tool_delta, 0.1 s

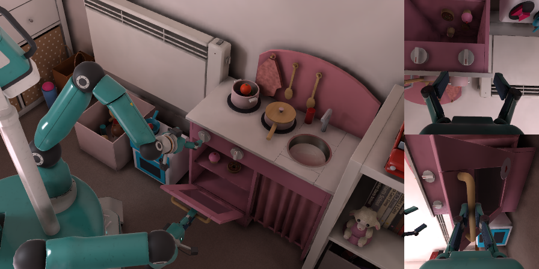R 13 1367 882, 57 1 82, 0 100 -1, 13. L -9 1133 1056, 50 50 71, -82 0 57, 90. Camera 1625, 2 73 69, 100 -3 0

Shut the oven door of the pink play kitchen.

R501465534496500500487 L473510474499500500506
